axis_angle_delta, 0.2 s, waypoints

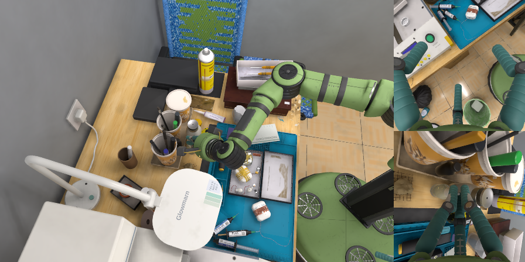R 504 -574 90, 11 -74 -66, 9 -66 75, 7. L 417 11 220, 28 -72 -63, -88 -45 13, 102. Camera 712 -207 949, -25 -39 -88, -81 59 -3

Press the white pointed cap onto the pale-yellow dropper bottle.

right position: 0.0 0.0 0.0; gripper: 2.5
left position: 0.0 0.0 0.0
